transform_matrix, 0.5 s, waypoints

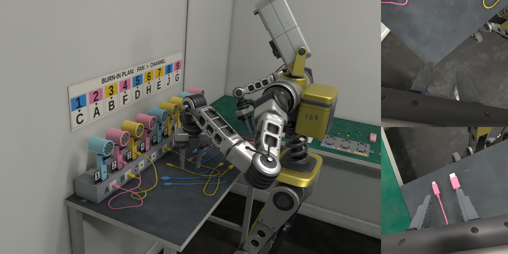R 290 -357 64, -48 8 -87, 15 99 0, 42. L 232 435 232, 0 0 -100, -80 -61 0, 42. Base. Camera -254 1376 808, 43 -82 -39, -87 -49 6
right matrix: -0.864 0.154 -0.479 0.290 0.134 0.988 0.076 -0.357 0.485 0.002 -0.875 0.064; gripper: 0.042
left matrix: 0.605 -0.796 0.003 0.232 -0.796 -0.605 -0.003 0.435 0.004 -0.001 -1.000 0.232; gripper: 0.042
base: 0.000 0.000 0.000

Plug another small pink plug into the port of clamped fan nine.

right matrix: -0.874 0.025 -0.485 0.279 0.019 1.000 0.016 -0.374 0.485 0.004 -0.874 0.064
left matrix: 0.605 -0.796 0.002 0.232 -0.796 -0.605 -0.003 0.435 0.004 0.000 -1.000 0.232
